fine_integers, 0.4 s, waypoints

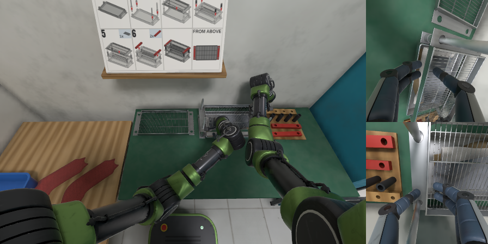R 682 -422 902, 0 0 -100, -13 99 0, 26, tips 0 -22 146, 12 20 147, -12 21 147. L 563 -174 897, 37 5 -93, 92 14 37, 22, tips 0 20 146, 12 -18 147, -12 -19 146. Base. Head 0 55. Camera 106 -2 1627, 57 0 -82, 0 -100 0
68202,-42245,90153,2106,-31341,14,2550,0,-2183,14617,1151,2041,14732,-1152,2114,14738,56282,-17444,89725,18680,21675,4171,2178,0,2013,14569,1151,-1847,14664,-1152,-1901,14640,0,0,0,-13,9586

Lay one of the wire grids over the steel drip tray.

68239,-42270,90728,2104,-31326,-6,3121,0,-2545,14586,1152,2274,14654,-1151,2283,14640,56219,-17486,90218,18683,21676,4171,2248,0,2037,14576,1151,-1826,14675,-1152,-1889,14645,-8,-6,2,-11,9581
